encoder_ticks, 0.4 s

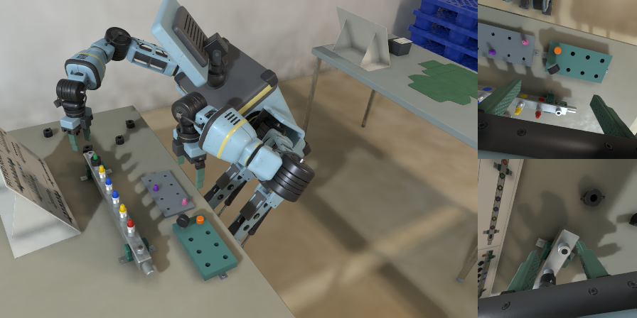R joints 149 28 -118 84 -64 79 98, 581 -174 124, -1 0 -100, -77 -64 0, 58. L joints 159 63 -92 120 120 -107 62, 382 290 257, 0 1 -100, 0 100 1, 110. Torso joints 323. Base. Camera 783 1100 994, -46 -65 -60, -85 52 8
3745,2361,704,3004,1317,2944,3165,58,3852,2760,1005,3418,3418,828,2756,110,323,0,0,2048

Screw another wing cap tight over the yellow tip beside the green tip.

3705,2468,703,2940,1267,2968,2744,58,3852,2760,1004,3418,3417,828,2756,110,324,0,0,2048
